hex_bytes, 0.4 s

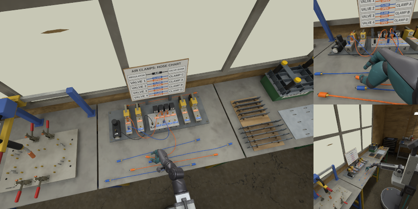R -53 1085 182, -68 74 3, 4 0 100, 6, tips 15 30 122, 15 65 123, 6 36 86, -8 32 78, -18 32 70. Base. Camera 1165, -2 88 47, 100 2 0

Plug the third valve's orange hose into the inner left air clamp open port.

77F7A78E881F8237E3EF5800800800800800800800800800800800800800800800800800800
